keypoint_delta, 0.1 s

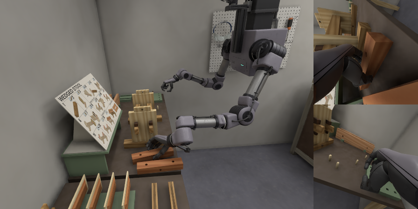R 52 496 1393, -29 94 -20, -96 -29 5, 8, tips 15 30 108, 22 63 110, 5 43 74, -11 40 66, -27 38 59. L -50 593 697, -69 70 -18, 26 0 -97, 38, tips 15 -20 124, 23 -73 125, 5 -74 125, -13 -70 122, -33 -69 109. Base. Camera 1416, -2 40 91, 100 5 0

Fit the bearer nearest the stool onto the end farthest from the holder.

R500500500504501500496499500t500500500i500500500m500500500r500500500l500500499 L500500500497500515504500486t503468490i499519495m500510497r500503499l500502500 B500500500
